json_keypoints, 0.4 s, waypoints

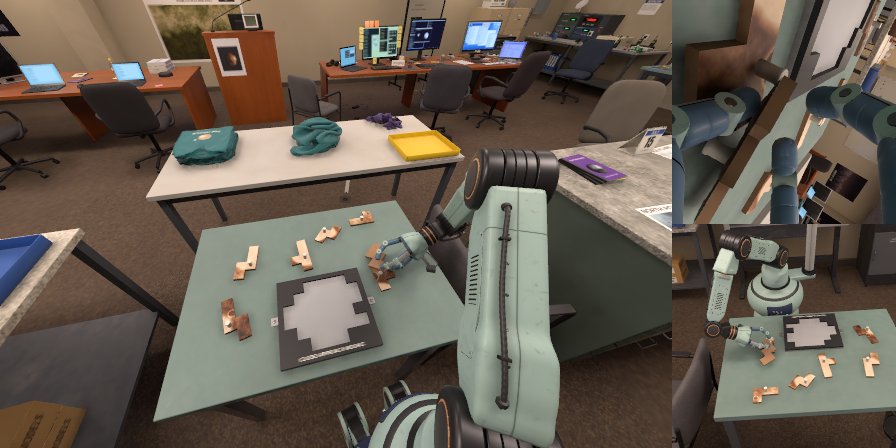R 385 -121 46, 4 86 -50, 30 47 83, 33, tips 0 -25 147, 21 12 147, -21 13 146. Base. Camera 49 180 663, 65 -26 -71, -37 -93 0
{"arm": {"points": [380.0, -224.5, 106.7, 377.4, -133.4, 24.2, 393.1, -108.4, 68.4], "thumb": [0.0, -24.8, 146.8], "index": [21.1, 12.0, 146.8], "middle": [-21.2, 12.7, 146.4]}, "base": [0.0, 0.0, 0.000]}

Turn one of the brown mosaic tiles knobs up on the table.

{"arm": {"points": [380.5, -225.1, 107.5, 380.2, -130.3, 31.6, 391.2, -112.7, 62.6], "thumb": [0.0, -16.0, 146.7], "index": [13.5, 8.1, 146.4], "middle": [-14.4, 8.7, 146.4]}, "base": [0.0, 0.1, 0.000]}
